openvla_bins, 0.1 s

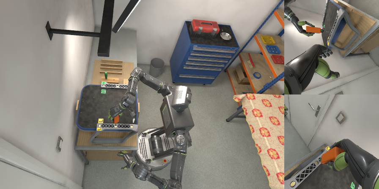R -198 180 1361, -13 53 84, -89 31 -34, 36, tips 11 23 123, 22 72 126, 6 76 126, -13 64 121, -27 68 109. L -138 467 1256, -68 46 57, 14 85 -52, 73, tips 15 -3 125, 21 -91 126, 4 -91 125, -13 -91 122, -27 -92 108. Base. Camera 2486, 13 -52 -84

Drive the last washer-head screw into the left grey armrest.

128 128 128 131 121 116 56 128 128 128 128 128 128 128 128 128 128 129 128 128 128 128 128 128 128 128 128 128 194 128 128 128 128 128 128 128 128 128 128 128 128 128 128 128 128 128 128
